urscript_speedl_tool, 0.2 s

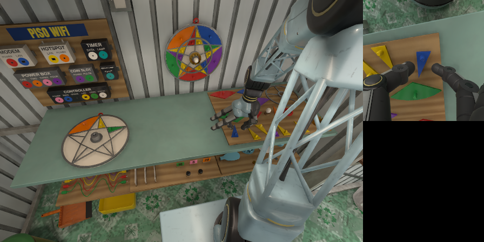R 278 641 534, -2 100 -1, -100 -2 5, 31, tips 0 -29 176, 30 124 157, 0 26 178, -30 124 157. Base. Camera 724, 0 75 66, 100 0 0

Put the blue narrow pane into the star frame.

speedl(in_tool([0.000, -0.011, 0.065, 0.00, 0.00, 0.00]), a=5)
rq_move(202)
set_thumb([0.000, 0.000, 0.000])
set_index([0.000, 0.000, 0.000])
set_middle([0.000, 0.000, 0.000])
set_ring([0.000, 0.000, 0.000])
set_base([0.000, 0.000, 0.00])
